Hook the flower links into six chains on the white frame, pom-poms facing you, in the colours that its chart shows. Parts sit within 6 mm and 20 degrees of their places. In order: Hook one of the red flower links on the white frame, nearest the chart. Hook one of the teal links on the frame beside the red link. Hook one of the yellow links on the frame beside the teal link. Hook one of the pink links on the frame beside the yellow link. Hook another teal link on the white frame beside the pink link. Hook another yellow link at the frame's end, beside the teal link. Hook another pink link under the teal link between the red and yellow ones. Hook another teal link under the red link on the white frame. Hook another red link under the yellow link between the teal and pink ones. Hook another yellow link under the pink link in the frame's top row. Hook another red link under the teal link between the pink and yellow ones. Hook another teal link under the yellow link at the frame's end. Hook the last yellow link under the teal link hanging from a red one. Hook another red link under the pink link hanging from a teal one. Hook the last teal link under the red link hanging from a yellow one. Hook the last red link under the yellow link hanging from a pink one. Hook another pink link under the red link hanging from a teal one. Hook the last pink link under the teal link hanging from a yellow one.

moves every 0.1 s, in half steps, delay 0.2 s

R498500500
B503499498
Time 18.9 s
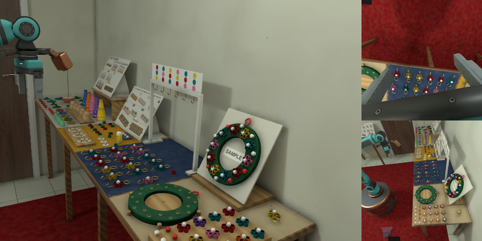C515 R361550520500600500419500559110

B510497494
B520494489
R500504500 B530491483
B539488477
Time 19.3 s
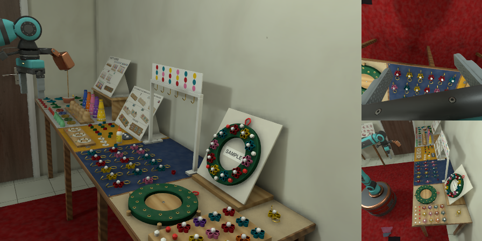C515 R365550520500600500420500560110

B547485472
B554482468
B560480465
B564479462
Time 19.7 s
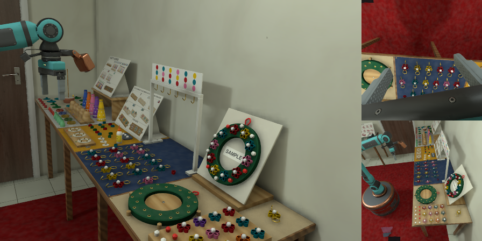C515 R388550522500600500425500566110

B566478461
B567478461
B566478461
B564479462
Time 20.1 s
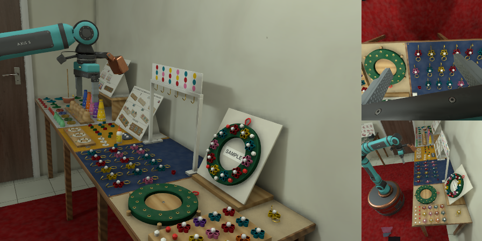C515 R420550521500600500433500574110

B560481465
B554483468
B547485472
B539487477
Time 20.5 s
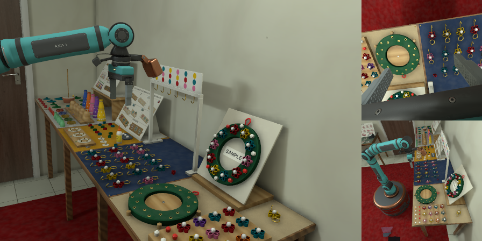C515 R450550517500600500441500581110

B530491482
B521494488
B510497494
hold
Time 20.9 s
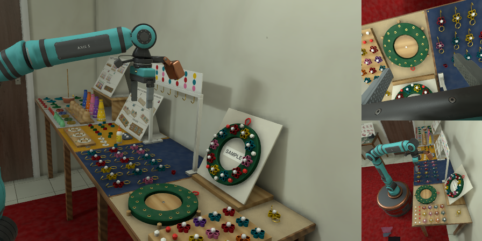C515 R465550513500600500446500584110

hold
hold
hold
R490510512500500500460
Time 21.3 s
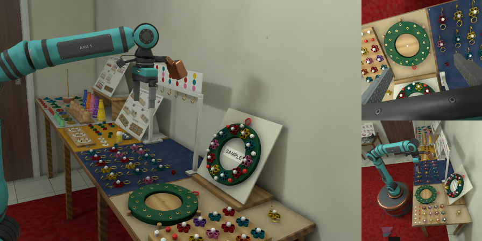C515 R466550512500600500446500584110

R477518525500500500460
R458536547498502498460
R446550566498504494471
R435562578498506492500
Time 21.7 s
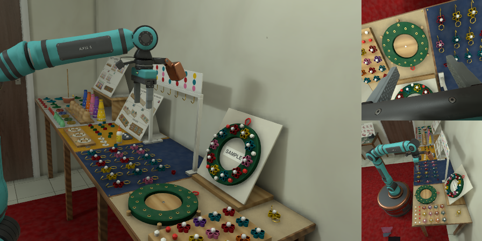C515 R462553517500600500446500584067

R431568582500506492500
R433572582502506494500
R433572582502504494500
R433572582502502494500
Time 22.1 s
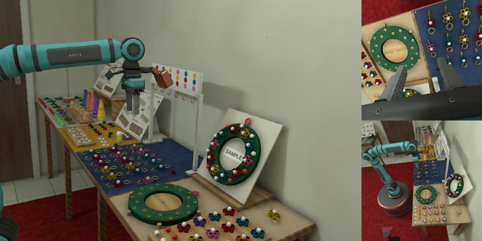C515 R449567533505600499450504586056

R433574582502500494500
R433574582502500494500
R435576582
R433574580504500496500
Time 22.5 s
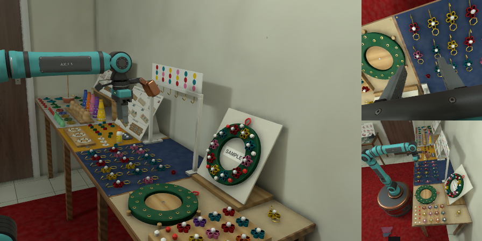C515 R438579546508600499450505587056

R433576580504498496500
R433576580
R435576582504498498500
R435576582504498498500
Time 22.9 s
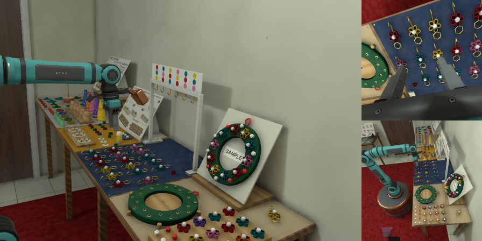C515 R424595563511599500450506586056

R435578580504498498500
R437578580504500498500
R437580580506500498500
R439582580506502498500
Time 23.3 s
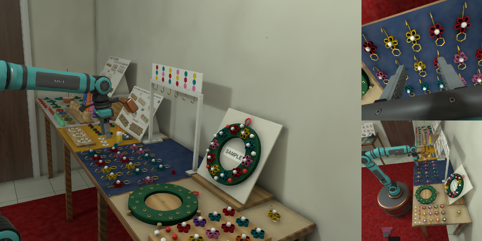C515 R414607576513599501449505586056

R439582578508504498500
R446584574510510496500
R452586566510514496500
R468574547508512498500
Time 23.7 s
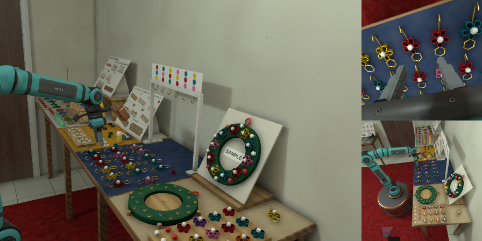C515 R403622591515599505452503588056

R483554527504510500500
R494530510
hold
hold
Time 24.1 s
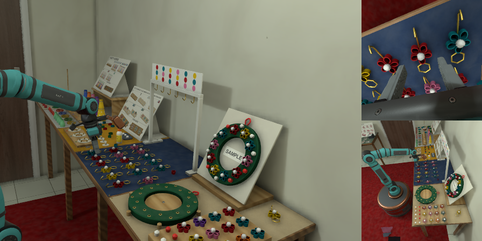C515 R399633597516598507458501591056

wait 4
R498502496
hold
hold
R500500498
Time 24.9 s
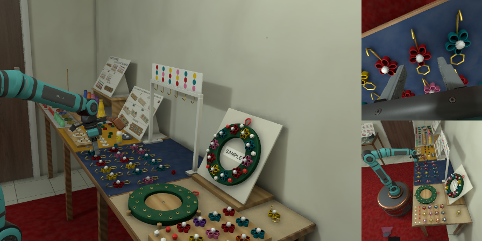C515 R399633597516598507458501591056

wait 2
R502516498
R504532498502500502500
R506542498
R504538500
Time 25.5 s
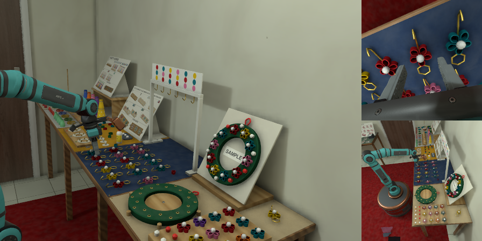C515 R399636597516598507458500591056

R502526500
R500516500
hold
hold
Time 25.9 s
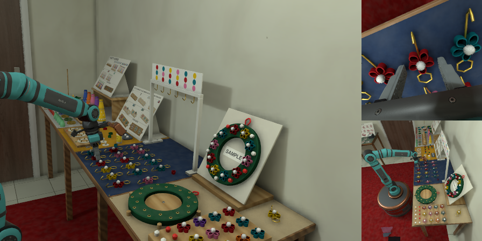C515 R400641598515599508458500591056

hold
R498502498500500500466
hold
hold
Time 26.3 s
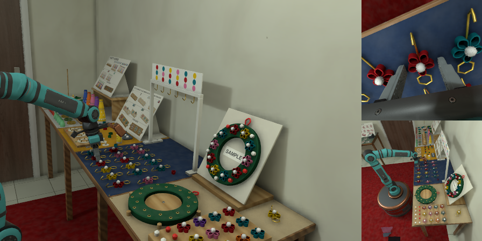C515 R400641598515599508458500591055

R500500498
hold
hold
hold
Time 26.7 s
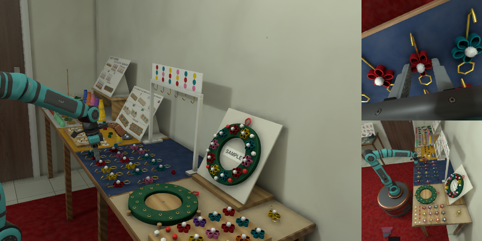C515 R400641597515599508458500591031

hold
hold
hold
R500488498506500498500
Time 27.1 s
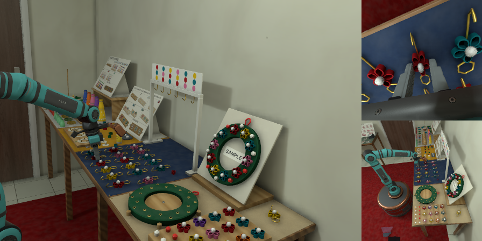C515 R400641597515599508458500591027

R500472500512498494495
R506454502522494491500
R512444506530490487500
R522438511536490485500
R528436515541490483500
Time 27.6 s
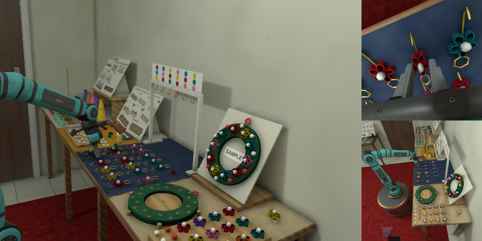C515 R401636598518597517456493589026

R535436521541490481500
R543436523539490477500
R549434530537492475500
R555432532535494473500
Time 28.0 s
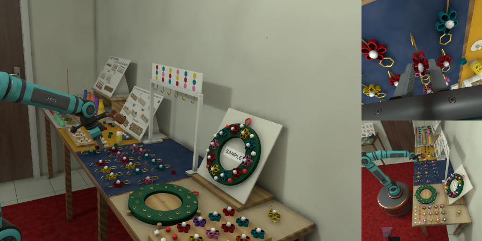C515 R407622602527585544447475581026

R559432538535494469500
R563432540533496467500
R565432544531498465500
R568430548529498465500
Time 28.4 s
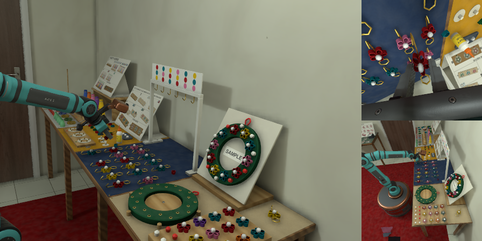C515 R418610609539568562439469572026

R568430552527500463500
R568430554525502463500
R566428558525504461500
R566428562523506461500
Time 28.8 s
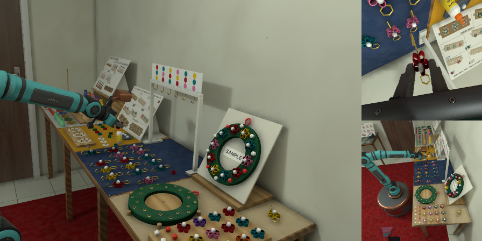C515 R431596619552545572432471567026

R564430566521508459500
R562432568517512459500
R560434568515516460500
R558434568515516460500
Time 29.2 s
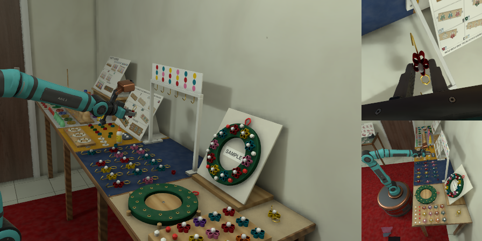C515 R442584629562524575428479566026

R554440568513520460500
R552446566511522462500
R548456560509526464500
R544462553507526468500
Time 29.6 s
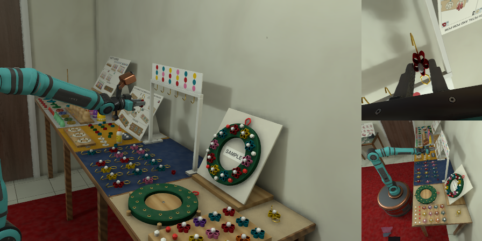C515 R452573642573501568432490573026

R539476541505522476500
R529486531503516484500
R518494515
R506498504502504496500
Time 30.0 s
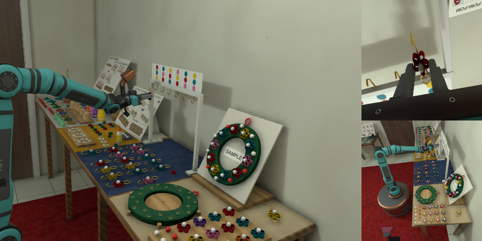C515 R461566651581484556443499582026

hold
hold
hold
R512500506
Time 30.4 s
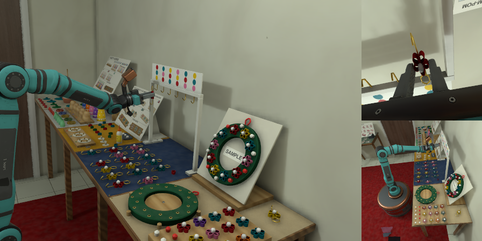C515 R462566653583482553446499584026

R522500513
R526504515
R522508511
R514514504
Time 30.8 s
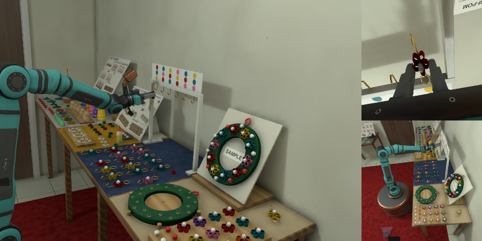C515 R465566655583482553446499584026

R508520502
R502518500
R500514500500500500530
hold
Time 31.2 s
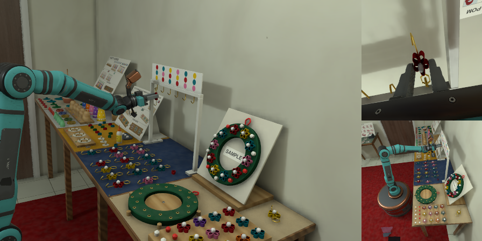C515 R467569656583482553446499584026

hold
hold
hold
hold
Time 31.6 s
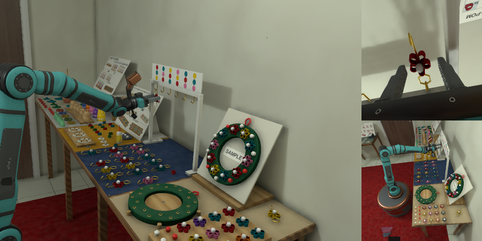C515 R467570656583482553446499584056

hold
hold
R498500494
hold
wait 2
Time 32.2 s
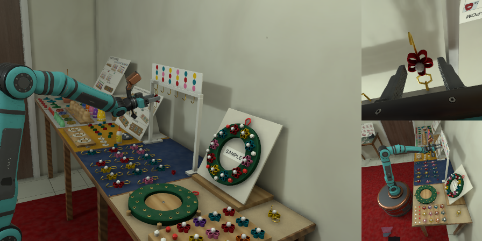C515 R467570656583482553446499584056

R486500488498496502500
R471502477496492506500
R451506456490484514500
R442514444483476519500
R446524430479474525500
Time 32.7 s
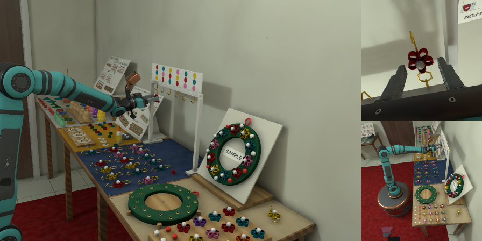C515 R463571653580486558442500581056

R460534427475474527500
R478544425473480531500
R492550426471482531500
R502556424469488533500
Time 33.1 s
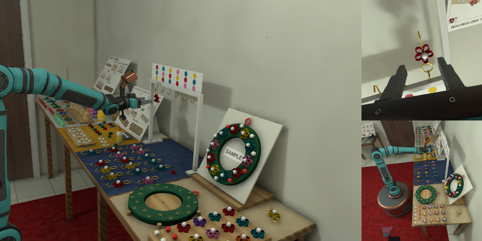C515 R455575642572505569430501572056

R512558424469490533500
R518558427469494533500
R524560429469496533500
R528562427469500533500
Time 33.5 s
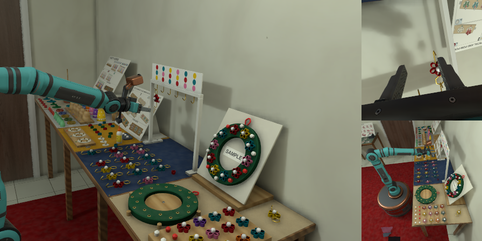C515 R456585628562533571425499566056

R526564431469502533500
R526562435469502531500
R526560439469504531500
R524560441467504533500
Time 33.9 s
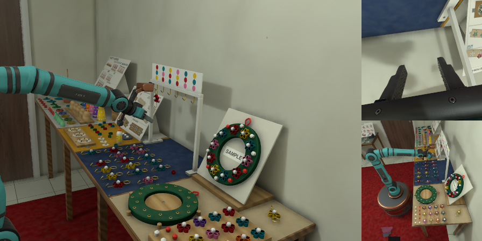C515 R461596616552558562425496566056

R522560445467506533500
R522558449467506533500
R520558453467506531500
R519558457467506531500
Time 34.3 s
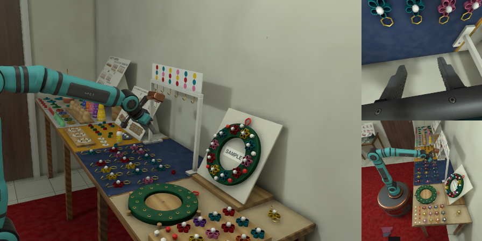C515 R466608605539579547428495569056

R517558463467504531500
R513556468467504531500
R511556472467504531500
R509556476467506529500
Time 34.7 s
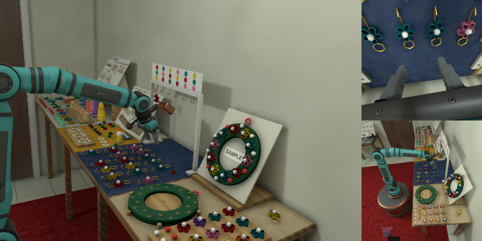C515 R469618597523594527431496572056

R507558482467504527500
R504552488473502521500
R502544494481502515500
R500526496490502508500
